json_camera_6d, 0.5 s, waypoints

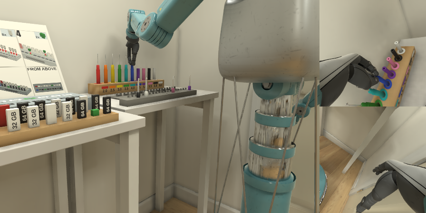R 524 182 1166, -3 98 20, -61 -17 78, 96, tips 15 -12 123, 21 106 124, 4 106 125. L -131 -212 1200, -3 97 22, 36 22 -91, 0, tips 15 -40 123, 24 -56 125, 6 -52 122. Base. Camera 962, 2 -98 -19
{"right": {"position": [0.524, 0.182, 1.166], "rotation": [-0.795, 0.101, -0.598, -0.606, -0.175, 0.776], "gripper": 0.096, "thumb": [0.015, -0.012, 0.123], "index": [0.021, 0.106, 0.124], "middle": [0.004, 0.106, 0.125]}, "left": {"position": [-0.131, -0.212, 1.200], "rotation": [0.933, -0.049, 0.356, 0.357, 0.220, -0.908], "gripper": 0.000, "thumb": [0.015, -0.040, 0.123], "index": [0.024, -0.056, 0.125], "middle": [0.006, -0.052, 0.122]}, "base": [0.000, 0.000, 0.000]}

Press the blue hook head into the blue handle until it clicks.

{"right": {"position": [0.524, 0.182, 1.166], "rotation": [-0.795, 0.101, -0.598, -0.606, -0.174, 0.776], "gripper": 0.096, "thumb": [0.015, -0.012, 0.123], "index": [0.021, 0.106, 0.124], "middle": [0.004, 0.106, 0.125]}, "left": {"position": [-0.131, -0.203, 1.201], "rotation": [0.933, -0.049, 0.356, 0.358, 0.216, -0.908], "gripper": 0.018, "thumb": [0.015, -0.033, 0.124], "index": [0.023, -0.065, 0.125], "middle": [0.007, -0.069, 0.127]}, "base": [0.000, 0.000, 0.000]}
